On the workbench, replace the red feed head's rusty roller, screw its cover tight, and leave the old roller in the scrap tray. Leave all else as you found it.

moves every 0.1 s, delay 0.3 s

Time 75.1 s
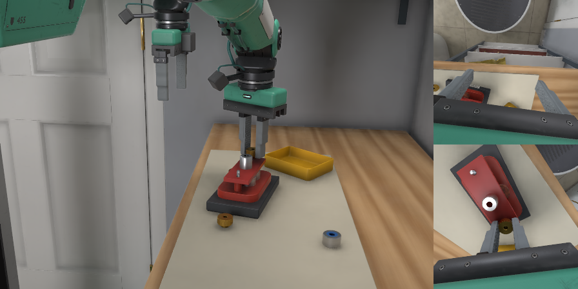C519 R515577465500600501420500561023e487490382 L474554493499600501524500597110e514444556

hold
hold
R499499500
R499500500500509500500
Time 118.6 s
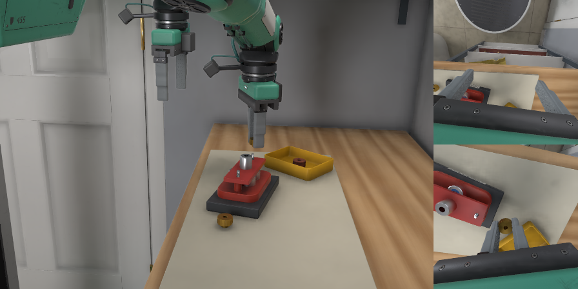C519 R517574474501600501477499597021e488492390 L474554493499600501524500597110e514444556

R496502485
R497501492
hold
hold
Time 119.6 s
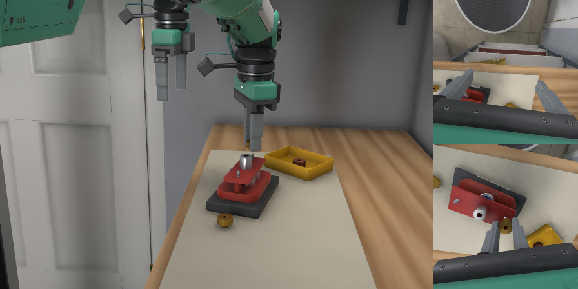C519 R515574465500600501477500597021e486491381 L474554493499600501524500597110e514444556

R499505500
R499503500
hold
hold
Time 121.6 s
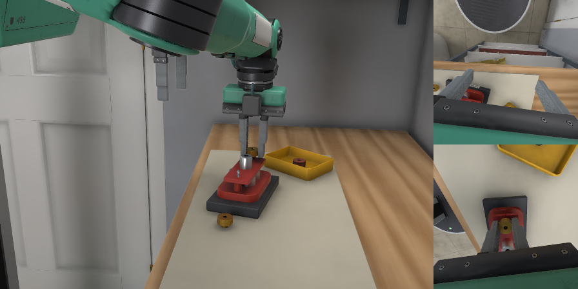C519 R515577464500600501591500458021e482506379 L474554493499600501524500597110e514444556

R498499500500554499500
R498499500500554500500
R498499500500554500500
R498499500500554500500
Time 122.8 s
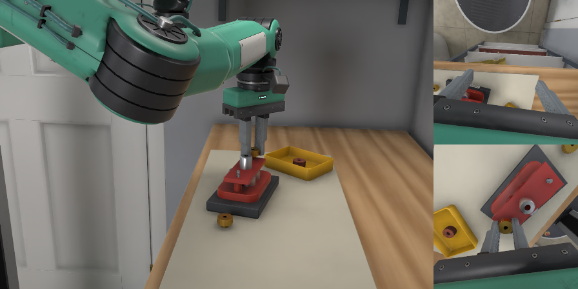C519 R515577464501600500407501464021e474525381 L474554493499600501524500597110e514444556

hold
hold
R499499500500500500512
hold
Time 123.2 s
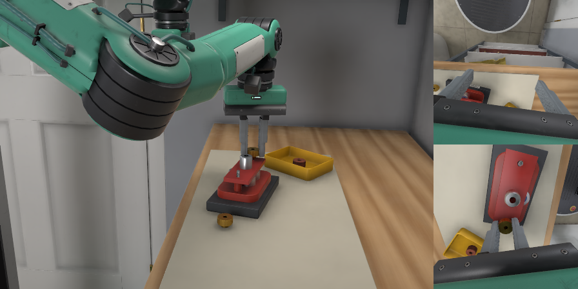C519 R515577464501600500400501496021e473527382 L474554493499600501524500597110e514444556

hold
hold
R498499499500491500500
R498499499500475500500
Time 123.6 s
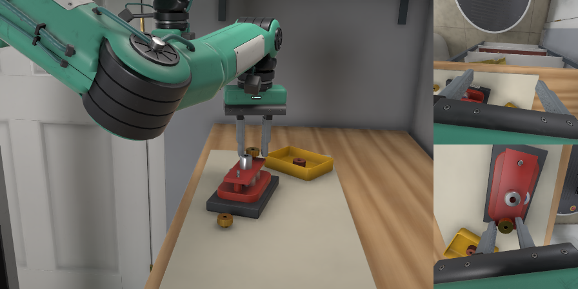C519 R515577465501600500400501496033e473527382 L474554493499600501524500597110e514444556

R499499499500459500500
R500499499500450500500
R499499499500445500500
R499499499500444500500
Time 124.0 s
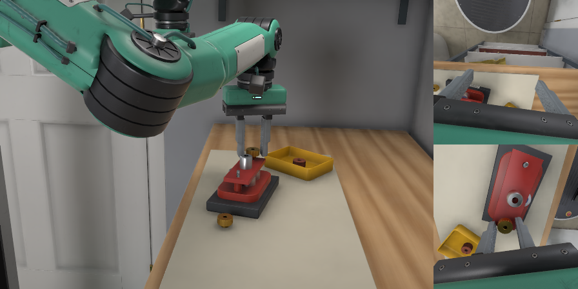C519 R515577465501600500404501473033e474524381 L474554493499600501524500597110e514444556

R499498499500443500500
R499499499500444500500
R499499499500444500500
R499499499501444500500
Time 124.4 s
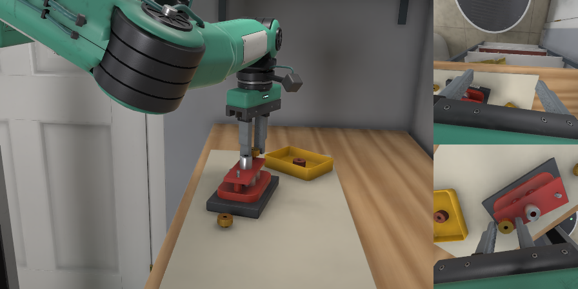C519 R515577465500600500451500413033e478516380 L474554493499600501524500597110e514444556

R499499499500444500500
R499499499500444500500
R499499500500444500500
R499499500500444500500
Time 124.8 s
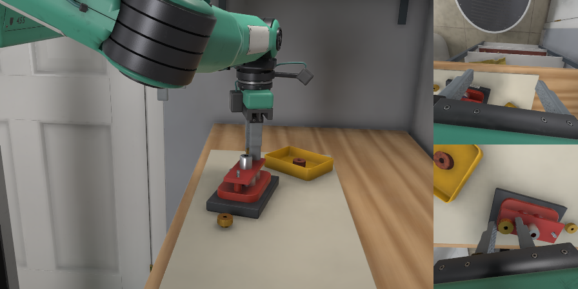C519 R515577464500600501529501404033e480510379 L474554493499600501524500597110e514444556

R499499500500444500500
R498499499500443500500
R499498500501443500500
R499499500500444500500
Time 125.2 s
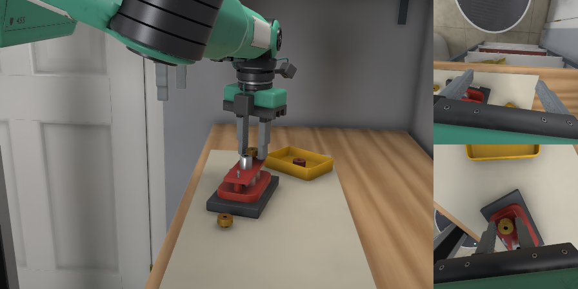C519 R515577464501600500589499454033e483504379 L474554493499600501524500597110e514444556

R499499500500444500500
R499499499500444500500
R499499499500443500500
R498499500500443500500
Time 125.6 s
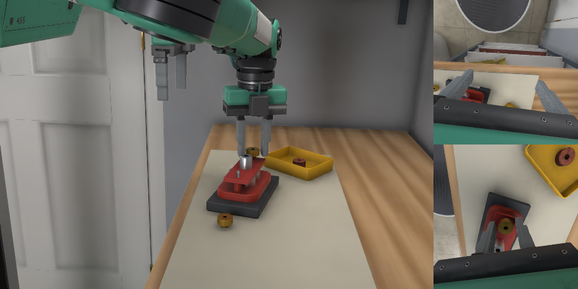C519 R515577465501600500594499533033e484499380 L474554493499600501524500597110e514444556

R498499500500444500500
R499499499500444500500
R499499499500444500500
R499499499500443500500
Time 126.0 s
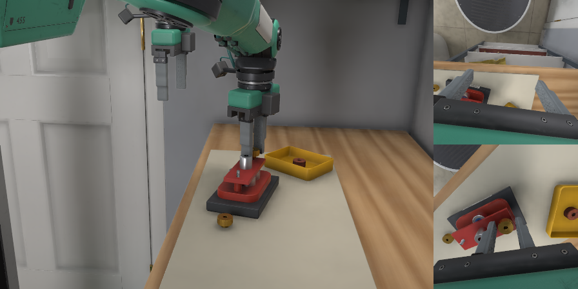C519 R515577465501600501541499591033e485495381 L474554493499600501524500597110e514444556

R499499500500445500500
R499499500500449499500
R499499499500462499500
R499499499500481500500
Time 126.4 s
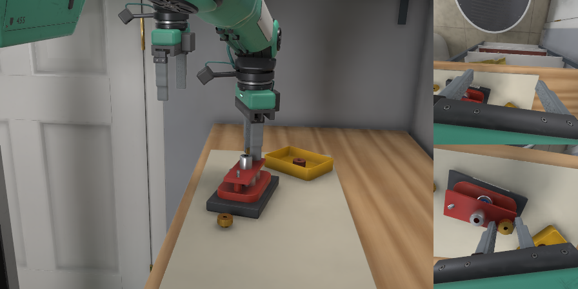C519 R515577465500600501462499593033e486492381 L474554493499600501524500597110e514444556

hold
hold
R499499500500500500466
hold
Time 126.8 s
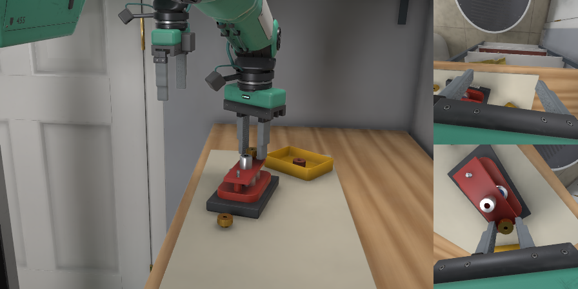C519 R515577465501600501426500568033e487490382 L474554493499600501524500597110e514444556

hold
hold
hold
hold
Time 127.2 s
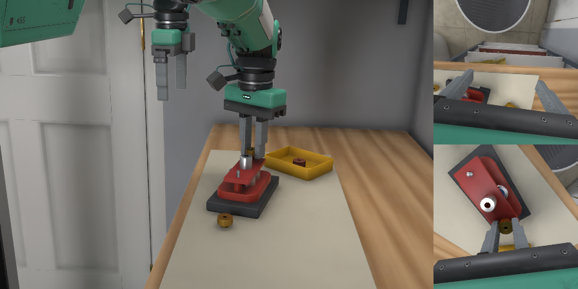C519 R515577465500600501426500568021e487490382 L474554493499600501524500597110e514444556

R499499499500517500500
R499499499500535500500
R499499499500548500500
R499499499500553500500
R499499499500556500500
R499499499500556500500
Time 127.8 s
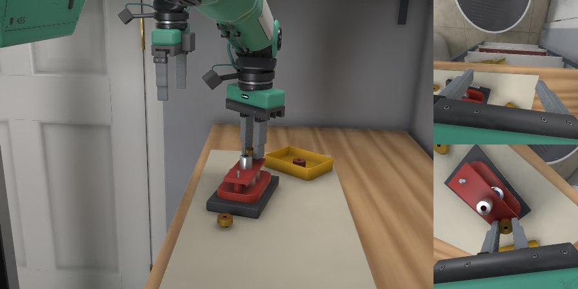C519 R515577465500600501451500587021e486492381 L474554493499600501524500597110e514444556

R499499499500556500500
R499499499500556500500
R499499499500557500500
R498499499500557500500
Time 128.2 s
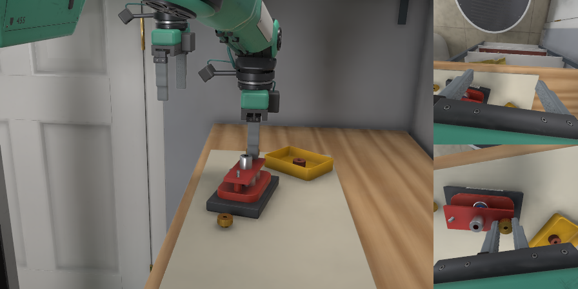C519 R515577465501600501528499596021e485496381 L474554493499600501524500597110e514444556

R498499499501557500500
R498499499501556500500
R498499499500556500500e497509499
R498499499501557500500
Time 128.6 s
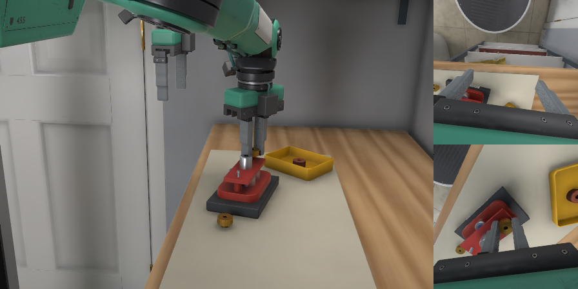C519 R515577465501600501589499545021e484500380 L474554493499600501524500597110e514444556

R498499500501557500500
R498499500500556500500
R498499500500556500500
R498499500501556500500
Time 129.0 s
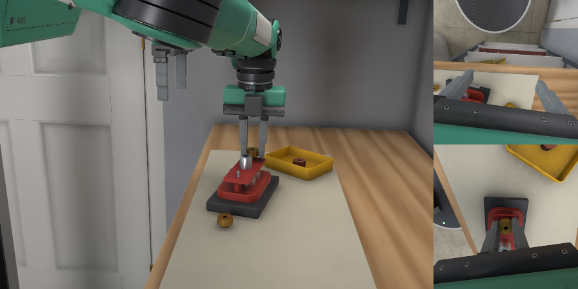C519 R515577464501600501594500467021e482504379 L474554493499600501524500597110e514444556

R498499500501556500500
R498499500500556500500
R498499500500556500500
R498499500501557500500
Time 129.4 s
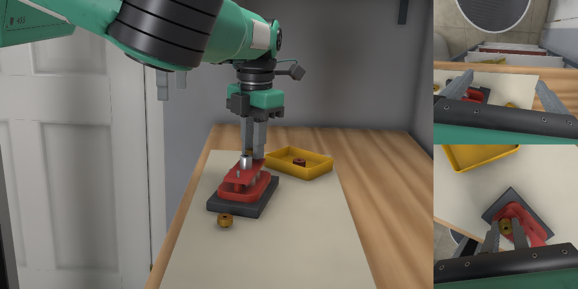C519 R515577464500600500541500409021e480510379 L474554493499600501524500597110e514444556

R498499500500556500500
R498499500500556500500
R499499500501556499500
R499499500500556500500
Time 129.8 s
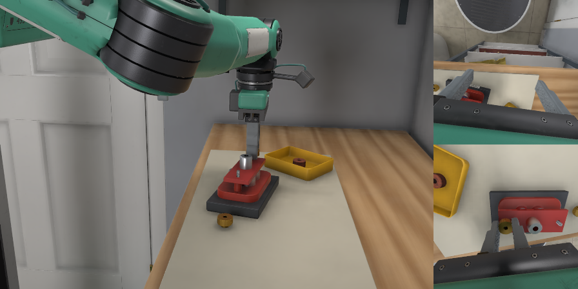C519 R515577464500600500463501407021e478517380 L474554493499600501524500597110e514444556

R499499500500553500500
R499499500500547499500
R499499500500529499500
hold
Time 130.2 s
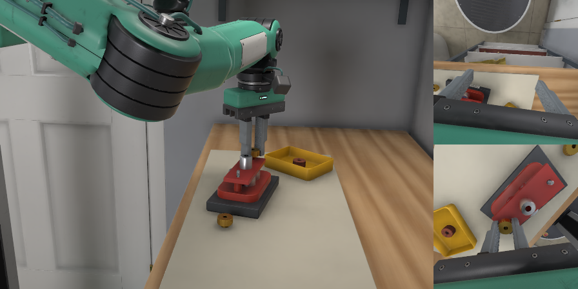C519 R515578464500600500407500462021e474524381 L474554493499600501524500597110e514444556

hold
hold
R499499500500500500512
hold
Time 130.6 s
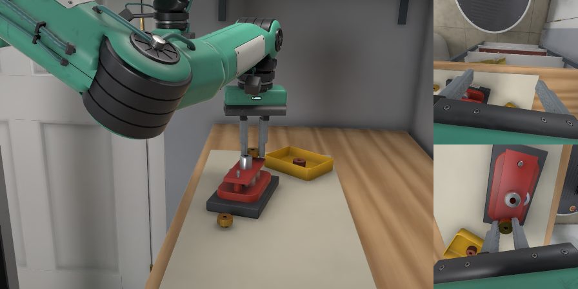C519 R515578464500600500400500496021e473526382 L474554493499600501524500597110e514444556

hold
R499500499500500499500
R499499499500491499500
R499499499500475500500
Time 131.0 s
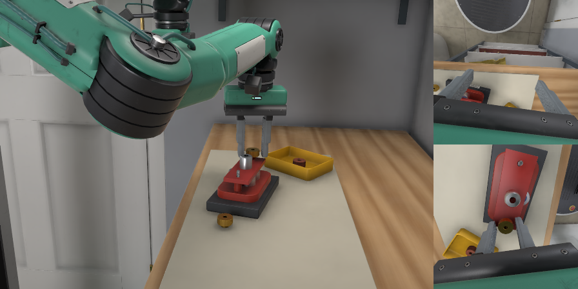C519 R515578464500600500400500496033e473526382 L474554493499600501524500597110e514444556

R499499499500459500500
R499499499500449500500
R499499499500445500500
R499498499500444500500
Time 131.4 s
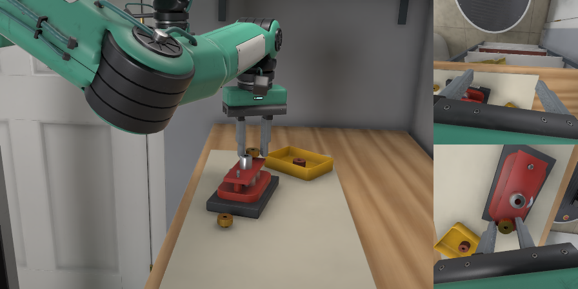C519 R515578464501600500406501465033e474523381 L474554493499600501524500597110e514444556

R499499499500444500500
R499499500500444500500
R498499500500444500500
R499498500500444500500
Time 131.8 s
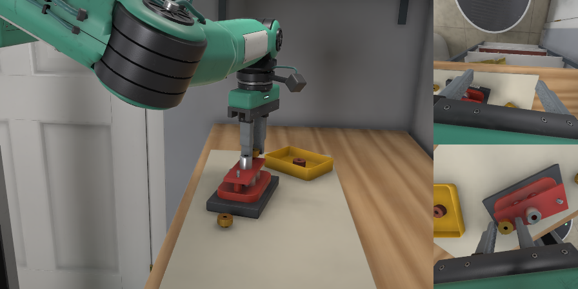C519 R515577464501600500460501409033e478516380 L474554493499600501524500597110e514444556

R499499499500443500500
R499499499501443500500
R499499499501443500500
R498499499500444500500
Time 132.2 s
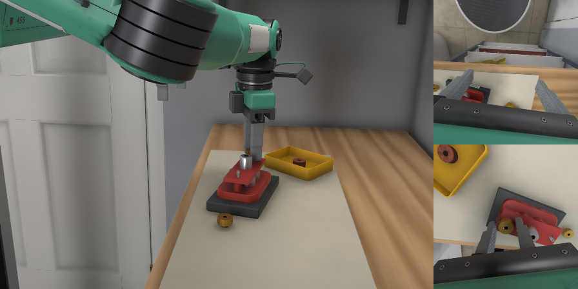C519 R515577464500600500538500407033e481510379 L474554493499600501524500597110e514444556

R499499500500444499500
R499499500500444500500
R499498500500443500500
R499499500500444500500
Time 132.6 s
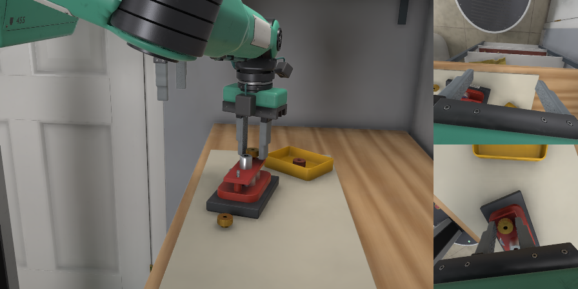C519 R515578464501600501593500464033e482504379 L474554493499600501524500597110e514444556

R499499500500444500500
R499499499500444500500
R499499499500443500500
R499499499500443500500
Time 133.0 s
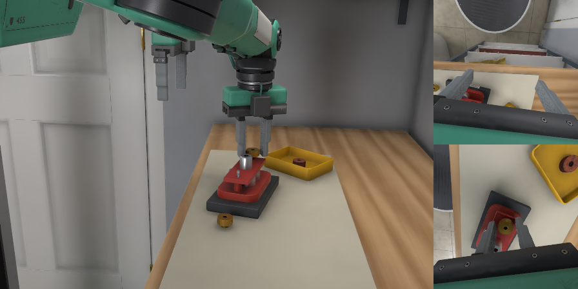C519 R515577465501600501591499542033e484499380 L474554493499600501524500597110e514444556

R499499500500444500500
R499499500500444500500
R499499499500444499500
R498499499500444499500
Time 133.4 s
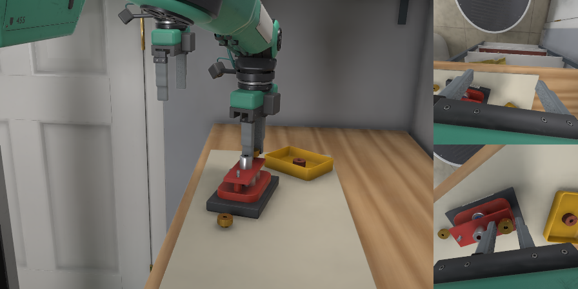C519 R515577465500600501532499595033e485495381 L474554493499600501524500597110e514444556

R498499499500446500500
R499499500500448500500
R499499500500461500500
R499499500500481500500
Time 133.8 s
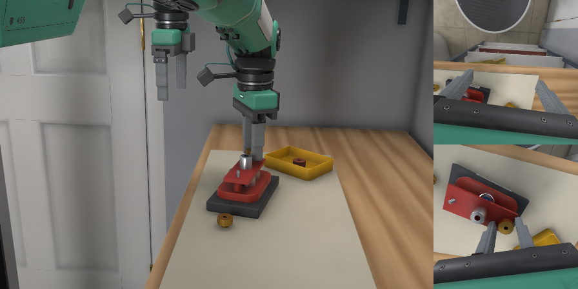C519 R515577465501600501455499589033e486492381 L474554493499600501524500597110e514444556

hold
hold
R499499499500500500466
hold
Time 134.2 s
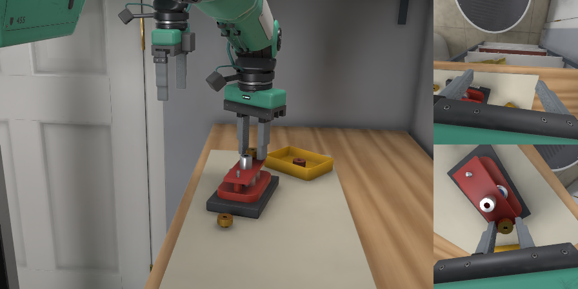C519 R515577465500600501427500568033e487490382 L474554493499600501524500597110e514444556

hold
hold
hold
hold
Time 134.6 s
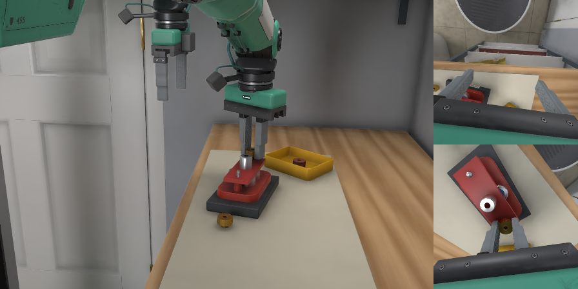C519 R515577465500600501427499568021e487490382 L474554493499600501524500597110e514444556

R499499499500517500500
R499499499500535500500
R499499499500548500500
R499499499500553500500
R499499499500556500500
R499499499500556500500
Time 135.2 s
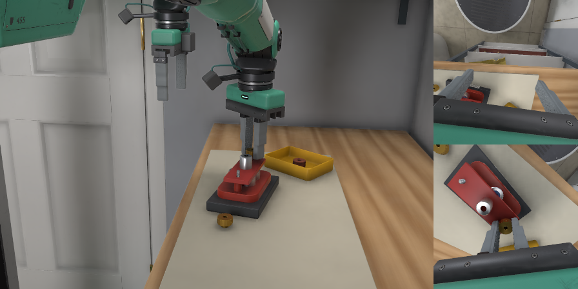C519 R515577465500600501452499587021e486492381 L474554493499600501524500597110e514444556

R499499499500556500500e498507499
R499499499500556500500
R499499499500557500500
R498499499500557500500
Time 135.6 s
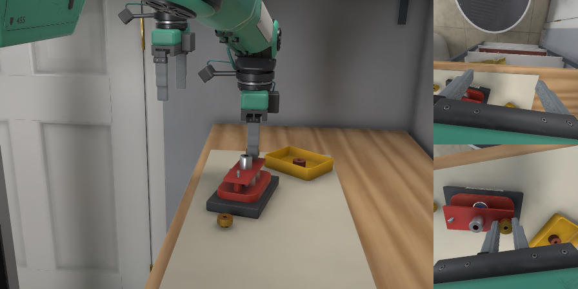C519 R515577465501600501529499596021e485495381 L474554493499600501524500597110e514444556

R498499499500557500500
R498499499501556500500
R498499499501556500500
R498499499501556500500
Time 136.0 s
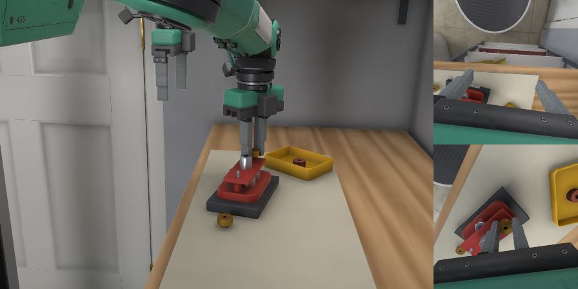C519 R515578465501600500589499545021e484499380 L474554493499600501524500597110e514444556

R498499499501556500500
R498499500501557500500
R498499500501557500500
R498499500501556500500
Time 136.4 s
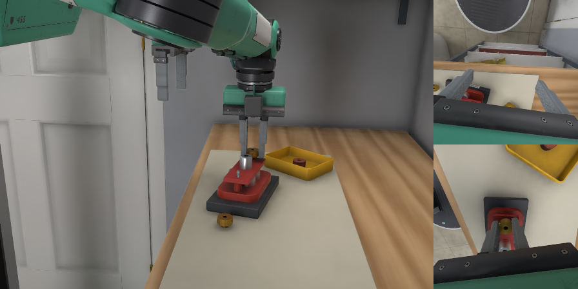C519 R515578465501600500594499467021e482504379 L474554494499600501524500597110e514444556

R498499500501556500500
R498499500501556499500
R498499500501556499500
R498499500501556499500
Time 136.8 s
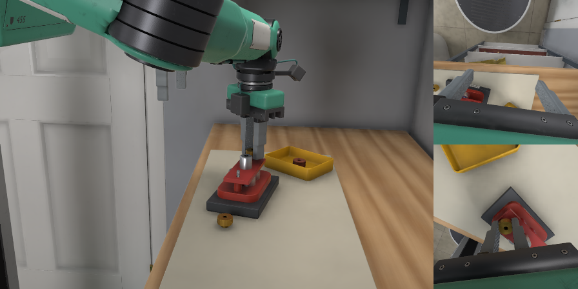C519 R515578464500600500541500409021e480510379 L474554493499600501524500597110e514444556

R499499500501556499500
R499499500501557499500
R499499500500557499500
R499499500500556499500e493515503
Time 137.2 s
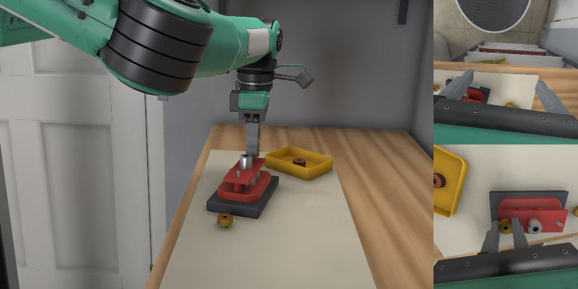C519 R515578464500600500463500407021e477517380 L474554493499600501524500597110e514444556

R499499500500552499500
R499499500500547499500
R499499500500529499500
hold
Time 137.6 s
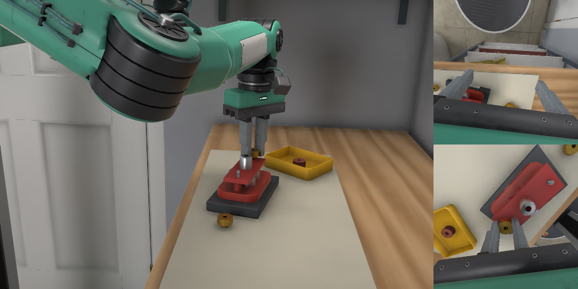C519 R515578464500600501407500462021e474523381 L474554493499600501524500597110e514444556

hold
R499499500500500499500
R499499500500500499512
hold
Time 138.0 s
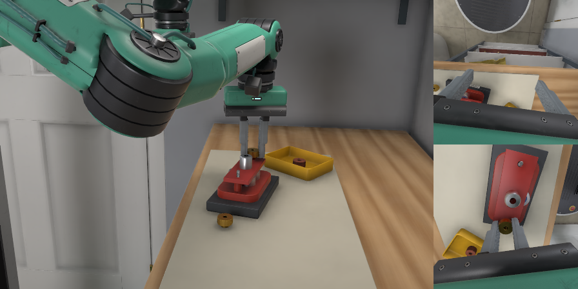C519 R515578464500600501400500496021e473526382 L474554493499600501524500597110e514444556

hold
hold
R499499499500497500500
R499499499500483500500
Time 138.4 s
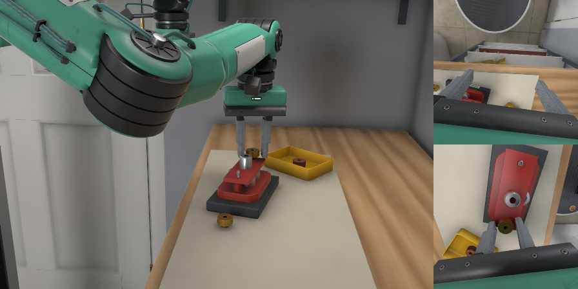C519 R515578465501600501400501496033e473526382 L474554493499600501524500597110e514444556

R499499499500467500500
R499499499500454500500
R499499499500447500500
R499499499500444499500
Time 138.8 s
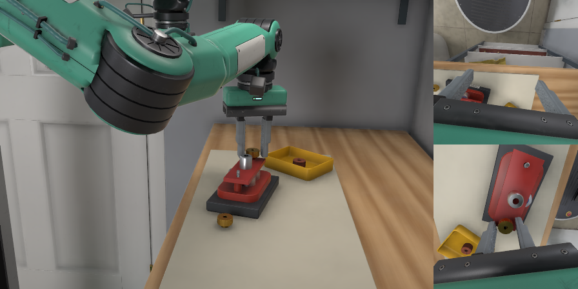C519 R515578464501600501404501473033e474524381 L474554493499600501524500597110e514444556

R499499499500443499500
R498499500500444500500
R499499500500444500500
R499499500500443500500
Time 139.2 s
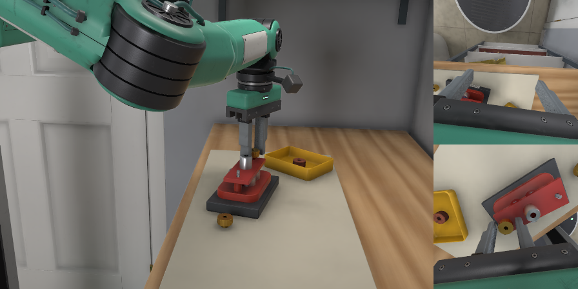C519 R515578464501600501451501413033e477517379 L474554493499600501524500597110e514444556

R499499499500443500500
R499498499500444500500
R499499499500444500500
R499499500500444500500
